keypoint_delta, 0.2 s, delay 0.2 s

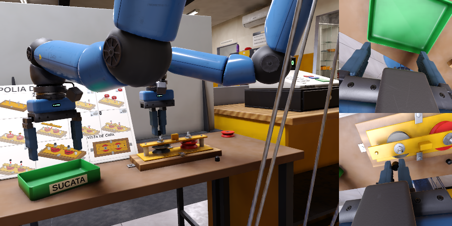R -40 141 751, 0 100 1, 92 -1 39, 14. L -278 143 584, 0 100 0, 68 0 73, 94. Base. Camera 245, -1 12 99, 100 5 0

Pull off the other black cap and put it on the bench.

R496556430512501505486501494 L500500500 B500500500
